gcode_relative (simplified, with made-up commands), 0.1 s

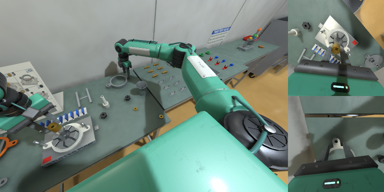R 740 -211 54, 1 0 -100, -98 -18 -1, 46. L 426 207 171, -1 -1 -100, -50 86 0, 31. Base. Camera 123 -36 525, 56 -31 -77, -48 -88 0

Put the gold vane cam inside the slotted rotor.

T2 G91 G1 X0.2 Y2.2 Z-17.2 A0.0 B0.1 C-5.7 S0.0
